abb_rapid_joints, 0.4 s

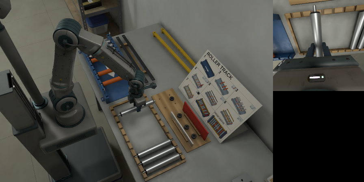R joints -6 12 -33 127 9 43 -34, 397 -152 925, 0 -1 -100, 2 -100 1, 27. Torso joints 463. Base. Camera 110 -785 1967, 25 56 -79, 91 -41 0
MoveAbsJ [-6.1,11.9,-33.0,127.2,8.8,42.9,-33.7], vmax, fine, tool0;
g_MoveTo 27.3;
Set_torso [462.5];
Set_base [0.0,0.0,0.0];

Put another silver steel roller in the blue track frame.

MoveAbsJ [-18.9,6.6,-27.6,132.6,4.3,41.6,-12.6], vmax, fine, tool0;
g_MoveTo 14.3;
